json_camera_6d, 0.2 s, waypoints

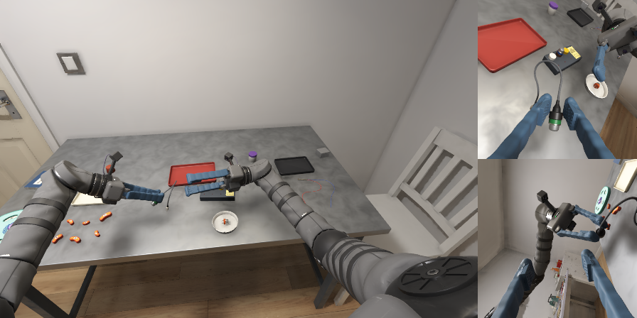R -148 81 682, -92 14 -37, -25 52 82, 75. L -271 123 730, 71 28 64, 61 20 -76, 19. Camera 641, 0 -80 -60
{"right": {"position": [-0.148, 0.081, 0.682], "rotation": [-0.304, -0.843, 0.444, -0.253, 0.521, 0.815], "gripper": 0.075}, "left": {"position": [-0.271, 0.123, 0.730], "rotation": [0.343, -0.939, 0.031, 0.614, 0.199, -0.764], "gripper": 0.019}}

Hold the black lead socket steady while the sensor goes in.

{"right": {"position": [-0.148, 0.081, 0.682], "rotation": [-0.305, -0.843, 0.443, -0.255, 0.521, 0.815], "gripper": 0.075}, "left": {"position": [-0.274, 0.142, 0.741], "rotation": [0.674, -0.730, -0.118, 0.437, 0.521, -0.733], "gripper": 0.000}}
